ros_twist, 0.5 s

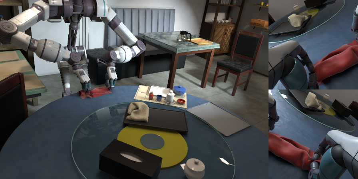R 601 -102 23, 1 10 -100, 100 7 2, 0, tips 24 48 134, 27 68 136, 9 56 79. L 597 78 16, 1 -15 -99, -100 -3 -1, 0, tips 25 -42 134, 28 -71 134, 9 -55 79. Base. Camera 2048 -608 794, -76 48 -43, 49 86 9

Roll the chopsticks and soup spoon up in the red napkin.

right_twist: {linear: {x: 0.030, y: 0.002, z: 0.004}, angular: {x: 0.00, y: 0.00, z: 0.00}}
right_gripper: {position: 0.001}
right_thumb: {thumb_x: 0.000, thumb_y: 0.000, thumb_z: 0.000}
right_index: {index_x: 0.000, index_y: 0.000, index_z: 0.000}
right_middle: {middle_x: 0.000, middle_y: 0.000, middle_z: 0.000}
left_twist: {linear: {x: 0.017, y: 0.001, z: -0.004}, angular: {x: 0.00, y: 0.00, z: 0.00}}
left_gripper: {position: 0.000}
left_thumb: {thumb_x: 0.000, thumb_y: 0.000, thumb_z: 0.000}
left_index: {index_x: 0.000, index_y: 0.000, index_z: 0.000}
left_middle: {middle_x: 0.000, middle_y: 0.000, middle_z: 0.000}
cmd_vel: {linear: {x: 0.000, y: 0.000}, angular: {z: 0.000}}
